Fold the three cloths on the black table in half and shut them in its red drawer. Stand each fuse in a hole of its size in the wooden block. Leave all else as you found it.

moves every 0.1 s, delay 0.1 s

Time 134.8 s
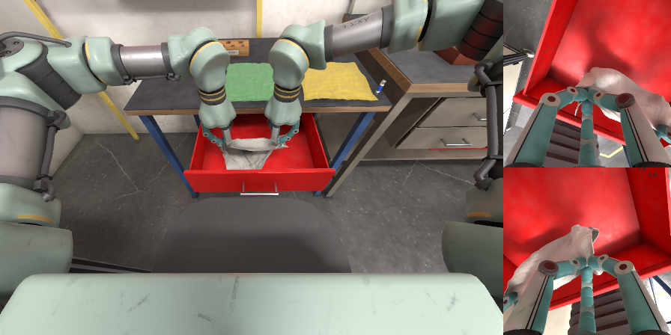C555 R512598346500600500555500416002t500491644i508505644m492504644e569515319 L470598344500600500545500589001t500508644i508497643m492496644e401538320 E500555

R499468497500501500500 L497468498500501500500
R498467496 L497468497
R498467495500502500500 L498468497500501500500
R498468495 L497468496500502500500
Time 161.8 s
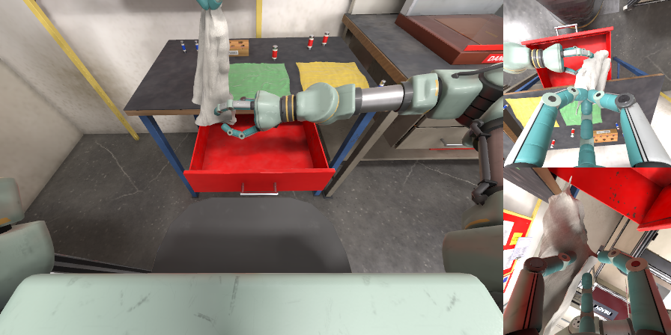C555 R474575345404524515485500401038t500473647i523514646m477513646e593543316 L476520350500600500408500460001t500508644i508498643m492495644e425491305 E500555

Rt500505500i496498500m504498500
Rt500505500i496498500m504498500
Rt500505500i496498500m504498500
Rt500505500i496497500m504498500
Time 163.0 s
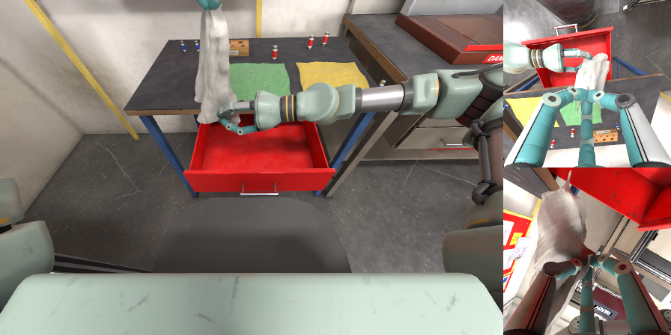C555 R474575345404524515485500401004t500492647i510506647m490506647e593543316 L476520350500600500408500460001t500508644i508498643m492495644e425491305 E500555

Rt500506500i495497500m505497500
Rt500504499i494496499m506496499
Rt500502498i493495498m507495498
Rt500508496i493495496m507495496
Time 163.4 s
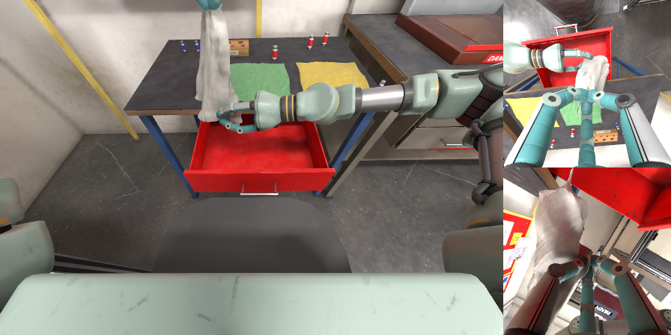C555 R474575345404524515485500401002t500493649i509505649m491505649e593543316 L476520350500600500408500460001t500508644i508498643m492495644e425491305 E500555

Rt500515493i486492491m514492491
Rt500521489i480488485m521488485
Rt500521488i477486483m523486483
hold
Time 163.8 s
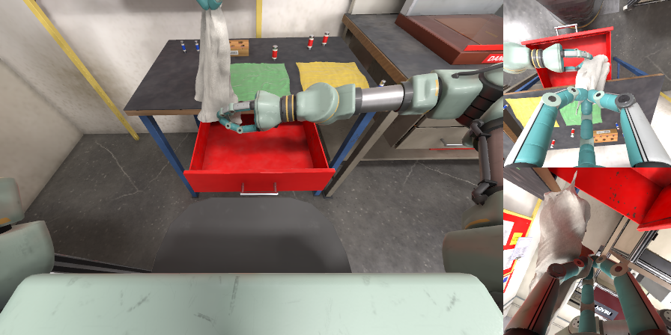C555 R474575345404524515485500401001t500494648i508506649m493506649e593543316 L476520350500600500408500460001t500508644i508498643m492495644e425491305 E500555

hold
hold
hold
hold
hold
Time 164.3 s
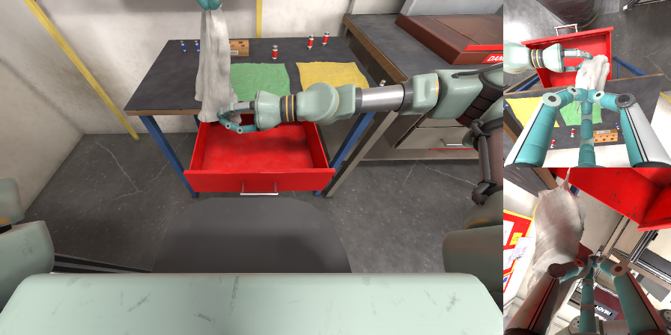C555 R474575345404524515485500401001t500494648i508506649m493506648e593543316 L476520350500600500408500460001t500508644i508498643m492495644e425491305 E500555

hold
hold
hold
hold
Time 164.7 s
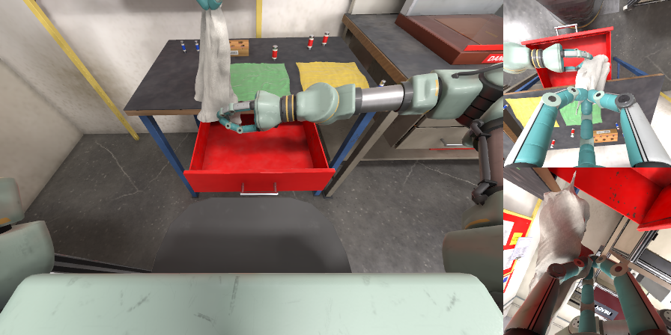C555 R474575345404524515485500401001t500494648i508506649m493506648e593543316 L476520350500600500408500460001t500508644i508498643m492495644e425491305 E500555

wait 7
R502500498500500498500 L497503497500499500500
R508500497499499495500 L495504496500497500500
R515500497499499490500 L492506494500495500500
R521500496498498486500 L490509492501493500500
R526499496498498483500 L487511491501492500500
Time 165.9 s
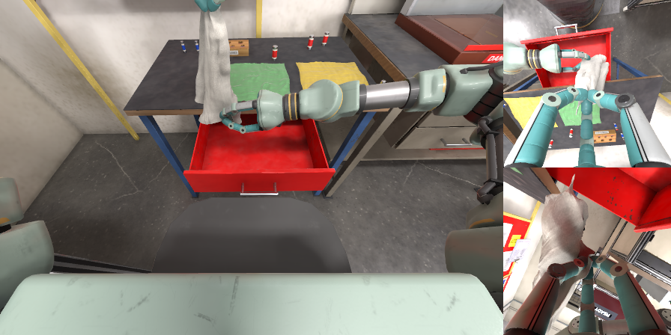C555 R477575345405529514485500401001t500494648i508506649m493506648e594539315 L475521349500600500409500458001t500508644i508498643m492495644e424492305 E500555

R529499496497498481500 L487514491500491500500
R531499496497497480500 L487515491500490499500
R532498496497497479500 L488516491500490499500
R531497495497497479500 L488517492500489500500
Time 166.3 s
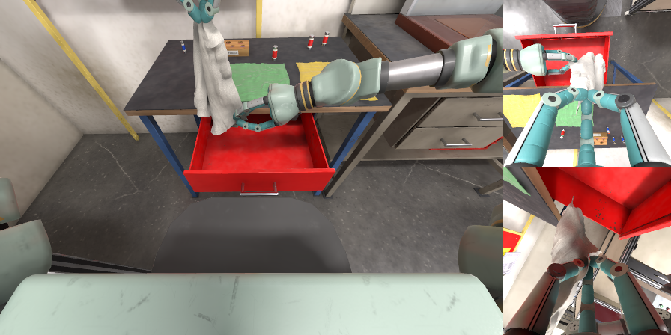C555 R486576344412546511488500401001t500494648i508506649m493506648e595525310 L472524347500600500414500450001t500508644i508498643m492495644e417495307 E500555

R530495495498497479500 L488519492500489500500
R529494495498498479500 L489520492500490500500
R528493495498498478500 L490521492500490500500
R526492495498497478500 L492522492500490500500
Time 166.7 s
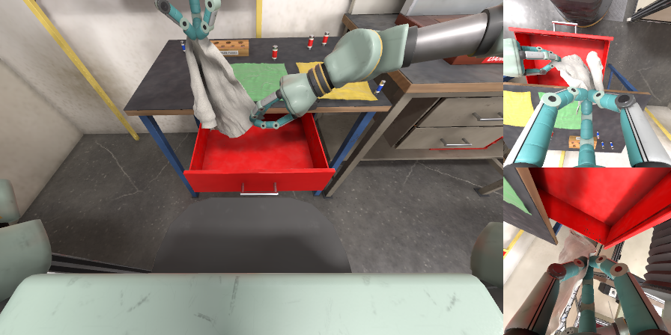C555 R497575343425565507491500400001t500494648i508506649m493506648e595512305 L468530345500600501420500440001t500508644i508498643m492495644e410500308 E500555

R525491495498497478500e498478485 L494523492499489500500
R525490496498497479500e500484487 L495524492500489500500
R524489495498498479500e500487489 L496525493500489500500
R523487496499498479500e500488491 L497526493500490500500
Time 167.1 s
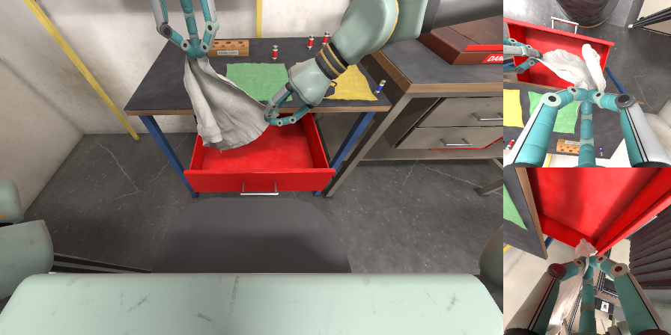C555 R506573342442581503494500400001t500494648i508506649m493506648e591501300 L467536343500600500428500431001t500508644i508498643m492495644e406506310 E500555

R521486495499497478500e498489493 L497527492500490499500
R519485495499497478500e495489494 L497528492500490499500
R518486495499497478500e491487494 L498529493500490499500
R516485495499498479500e489487495 L501529493500490500500
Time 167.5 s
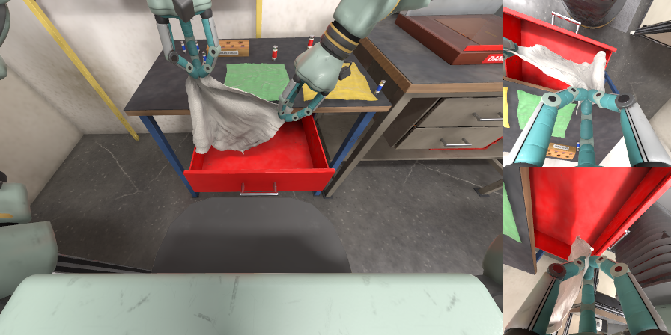C555 R514569340462592501497500400001t500494648i508506649m493506648e588496298 L466545341500600500436500423001t500508644i508498643m492494644e402513313 E500555

R515485495499498479500e489488496 L503529493500489500500
R513485496500498480500 L504528493500490500500e516525516
R511487496500498481500 L505527493500491500500e519531518
R508489497500498484500e490490496 L504523494499493500500e520531517
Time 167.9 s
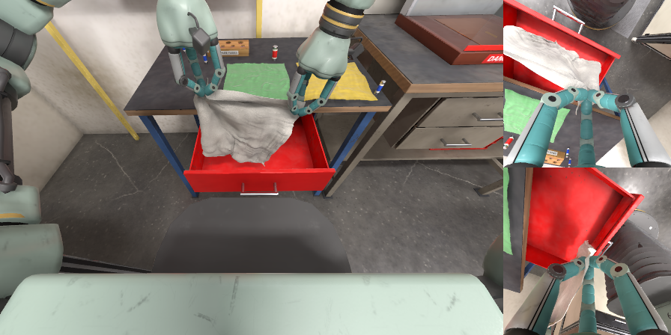C555 R521564339484599500500500400000t500494648i508506649m494506648e581490297 L467554339500600501445500416001t500508644i508498643m492494644e402521316 E500555

R505491497500498488500e496496497 L504518495500494499500e520526515
R503494498500499493500 L502511497e517515510
L501506498500498500500e516506507
Rm521485484
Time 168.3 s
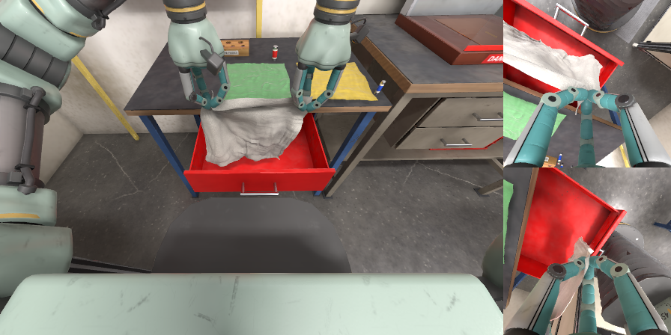C555 R523561339498600500502500400000t500494648i508506649m494506648e575487296 L469560338500600500451501413001t500508644i508498643m492494645e404531320 E500555

R499500498500500499500
hold
R499501499
hold
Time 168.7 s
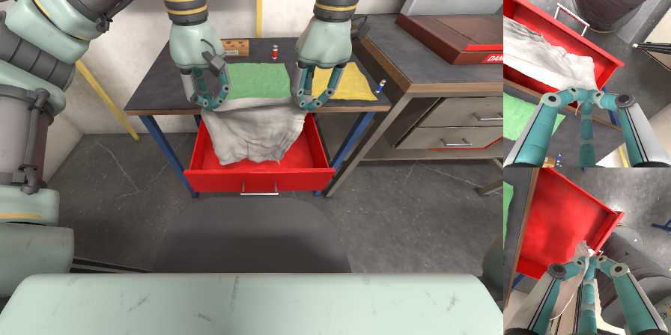C555 R524560338500600500502500400000t500494648i508506649m494506648e575486296 L469560338500600500452500412001t500508644i508498643m492494645e404531320 E500555

hold
hold
hold
hold
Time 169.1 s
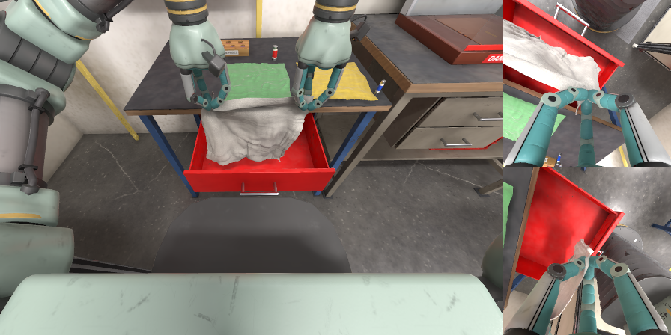C555 R524560338500600500502500400000t500494648i508506649m494506648e575486296 L469560338500600500452500412001t500508644i508498643m492494645e404531320 E500555

hold
hold
hold
hold
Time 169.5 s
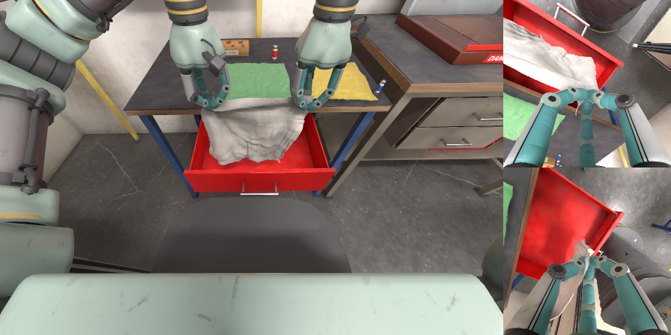C555 R524560338500600500502500400000t500494648i508506649m494506648e575486296 L469560338500600500452500412001t500508644i508498643m492494645e404531320 E500555

hold
hold
hold
hold
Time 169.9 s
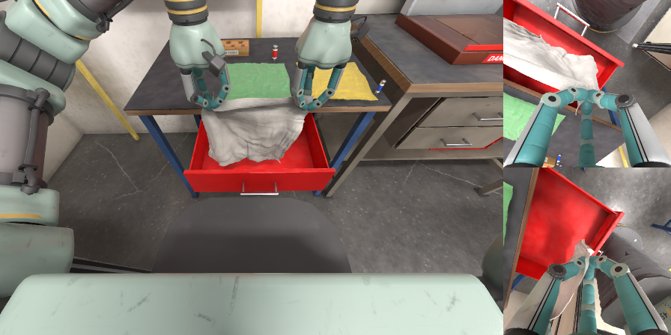C555 R524560338500600500502500400000t500494648i508506649m494506648e575486296 L469560338500600500452500412001t500508644i508498643m492494645e404531320 E500555

hold
hold
hold
hold
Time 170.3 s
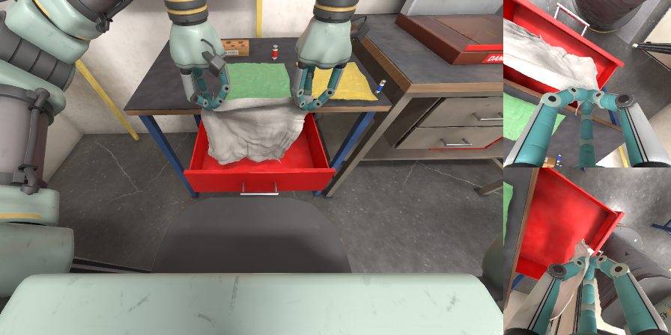C555 R524560338500600500502500400000t500494648i508506649m494506648e575486296 L469560338500600500452500412001t500508644i508498643m492494645e404531320 E500555

hold
hold
hold
hold
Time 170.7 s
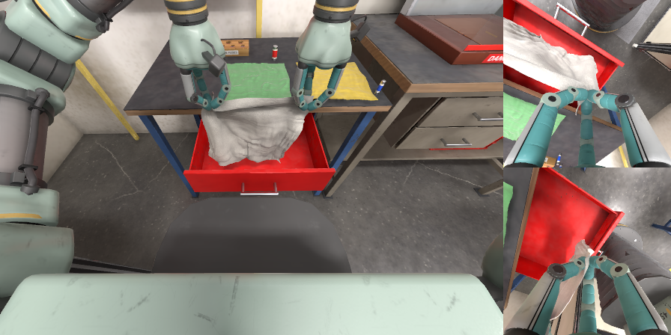C555 R524560338500600500502500400000t500494648i508506649m494506648e575486296 L469560338500600500452500412001t500508644i508498643m492494645e404531320 E500555

hold
hold
hold
hold
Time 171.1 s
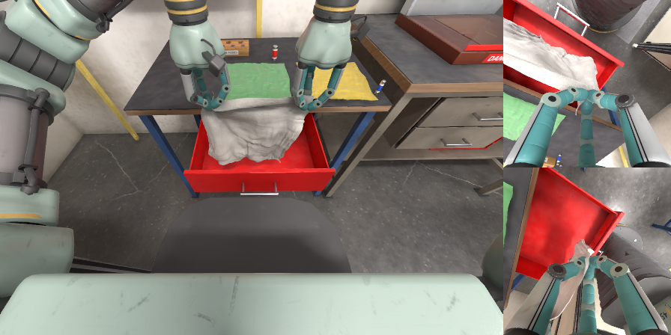C555 R524560338500600500502500400000t500494648i508506649m494506648e575486296 L469560338500600500452500412001t500508644i508498643m492494645e404531320 E500555

hold
hold
R499500502 L498501502
R499500506 L498501505
R499501511 L498501511500501500500
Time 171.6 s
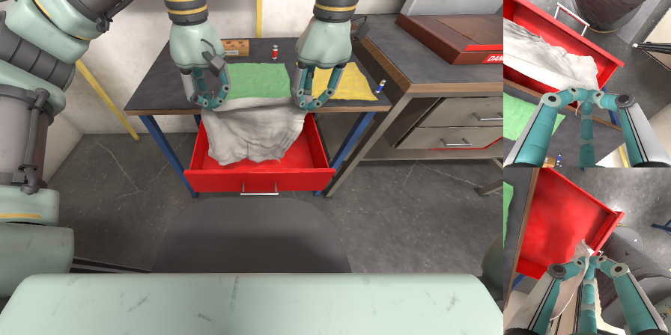C555 R524560339500600500502500400000t500494648i508506649m494506648e575486296 L469560338500600500452500412001t500508644i508498643m492494645e404531320 E500555

R499501516 L499501515500502500500
R499501520 L499501519
R498501523 L499502521500502500500
R498501524 L499502523500502500500
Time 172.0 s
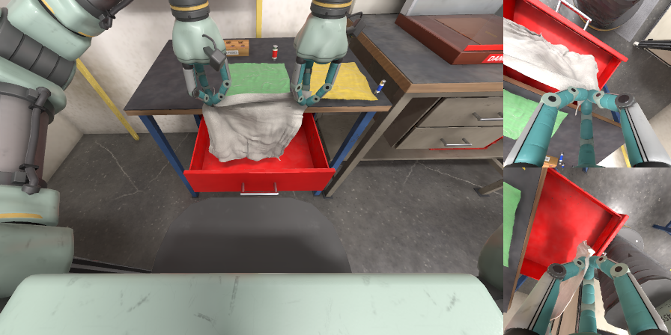C555 R523560344500600500502500400000t500494648i508506649m494506648e573487299 L469560343500600500451500413001t500508644i508498643m492494645e405530320 E500555

R498502524e502514514 L499502524500502500500
R499502524e504518516 L498502524500502500500
R499502524e504518515 L498502524501502500500
R499503524 L498503523501502500500
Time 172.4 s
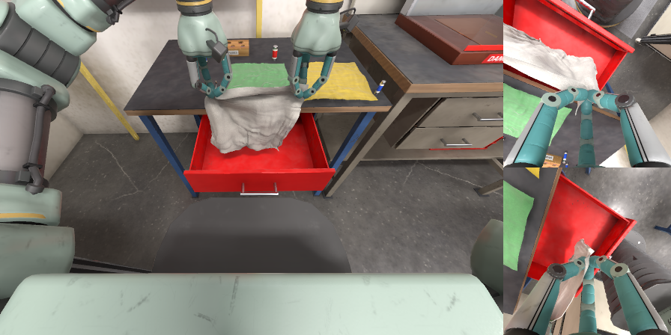C555 R523561352500600500502500400000t500494648i508506649m494506648e570490303 L469561351500600499449499414001t500508644i508498643m492494645e407529320 E500555

R499503524500500499500 L499502523501502500500
R499502524 L499503523500502500500
R499503524 L499503523500502500500
R499503525 L498504524
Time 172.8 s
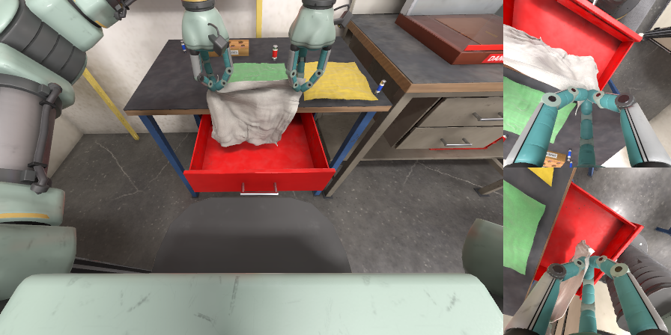C555 R523561360500600499502499400000t500494648i508506649m494506648e566494307 L469561359500600500447500415001t500508644i508498643m492494645e410528321 E500555

R499504526 L499504526
R499505528 L498505528
R498507528 L498507528
R499508527e496524518 L498509526
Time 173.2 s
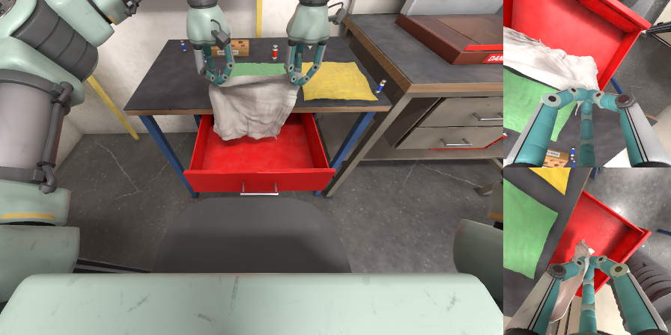C555 R523563368500600499502499400000t500494648i508506649m494506648e561497311 L469562367500600499446499416001t500508644i508498643m492494645e415527322 E500555

R499509524e498525517 L498510523
R499510518e501522514 L499511517
R499512512e503517509 L499512511
R499515505 L499516505
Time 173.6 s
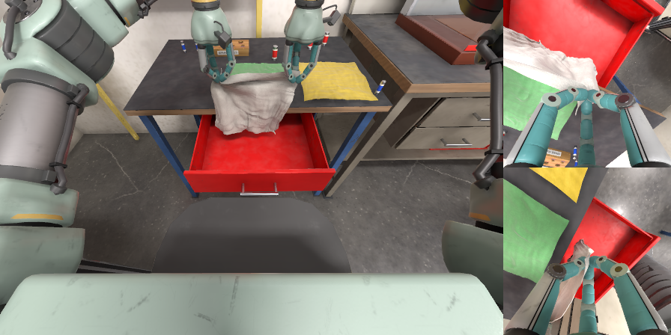C555 R523565375500600499502499400000t500494648i508506649m494506648e557504316 L468565374500600499446499416001t500508644i508498643m492494645e420528323 E500555

R499518501 L498519500
R499523497 L498524497
R499527496 L498527495
R499528495 L498528495
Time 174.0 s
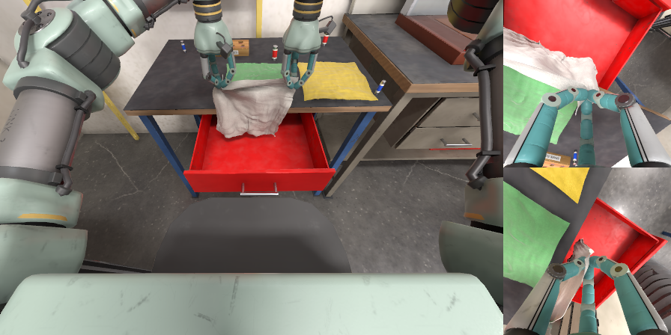C555 R522572377501600500502500400000t500494648i508506649m494506648e557507318 L468571376500600500446499416001t500508644i508498643m492494645e420531324 E500555

R499526494 L499527493
R499524492 L499524492
R499521490 L499522490
R499518487 L499519486
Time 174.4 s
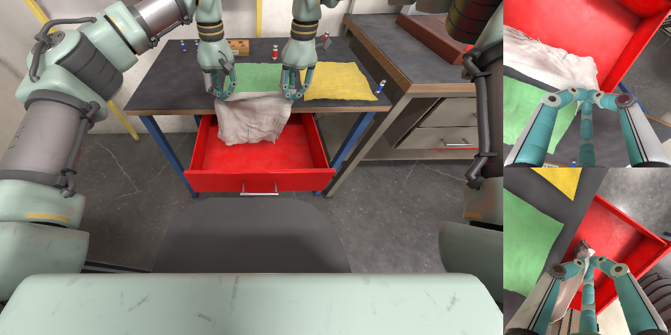C555 R522580375501600500502500400000t500494648i508506649m494506648e560510319 L468580374500600500446500416001t500508644i508498643m492494645e417538325 E500555

R500517484 L499517483
R500516481 L498516480
R500515478 L498516478
R499514476 L498515476
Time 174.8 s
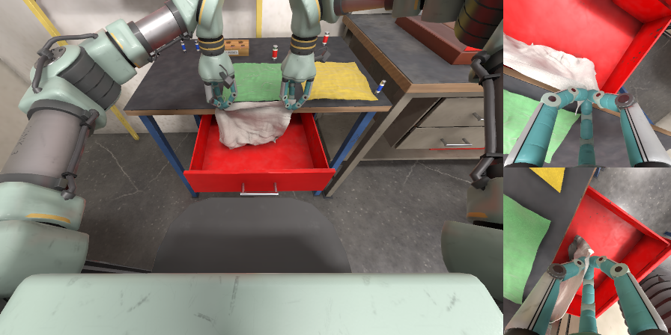C555 R523585370500600500502500400000t500494648i508506649m494506648e564511319 L468585369500600500446500416001t500508644i508498643m492494645e413543325 E500555

R499513475 L499514475
R499513475 L499513474
R499512475 L499514475
R499512476 L498513476
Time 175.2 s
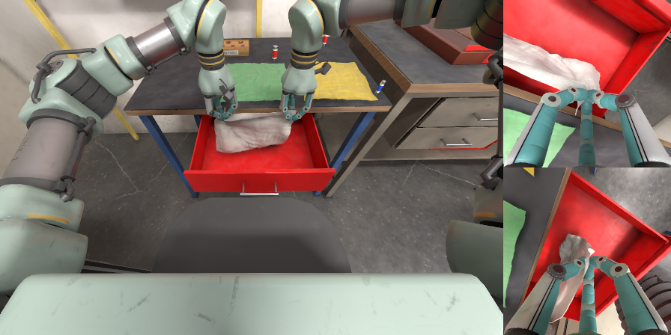C555 R523590363501600500502500400000t500494648i508506649m494506648e569511317 L469589362500600500446500416001t500508644i508498643m492494645e409547324 E500555

R499512477 L499513476
R499512477 L499513477
R500512477 L499513477
R500512477 L499513477
